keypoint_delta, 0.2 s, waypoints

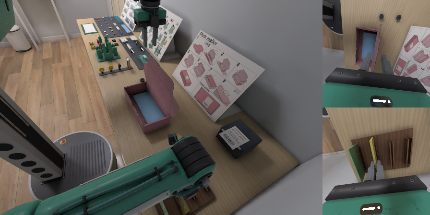R 74 494 123, -1 100 -1, 89 1 45, 4. L -32 276 614, -1 100 0, 89 1 45, 30. Base. Camera 569, 4 74 68, 100 -5 0

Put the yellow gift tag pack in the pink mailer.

R483424534504500503496499499 L500500500497500499505500502 B500500500
